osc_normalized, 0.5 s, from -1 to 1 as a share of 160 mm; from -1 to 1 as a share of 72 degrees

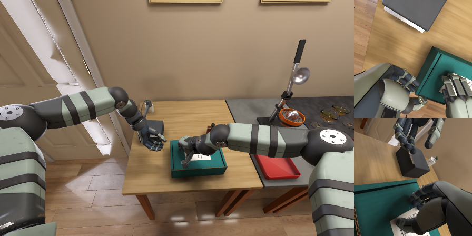R 496 23 88, 2 2 -100, 78 63 3, 36, tips 13 15 104, 17 63 105, 3 64 105, -10 64 102. L 488 115 158, -14 -90 -40, 8 -42 90, 20, tips 13 -23 104, 18 -56 105, 4 -56 105, -10 -56 102. Base. Head 7 45. Camera 135 11 664, 70 9 -71, 12 -99 0

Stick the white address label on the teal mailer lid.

[0.004, -0.007, 0.144, 0.000, 0.000, 0.000, -0.38, -0.002, -0.079, -0.001, 0.000, 0.066, 0.000, 0.000, 0.067, -0.001, 0.000, 0.066, 0.000, -0.002, 0.010, 0.058, 0.000, 0.000, 0.000, 0.02, 0.000, 0.072, 0.000, 0.000, -0.065, -0.001, 0.000, -0.071, 0.000, 0.000, -0.066, 0.000, 0.000, 0.000, 0.000, 0.000, 0.000]
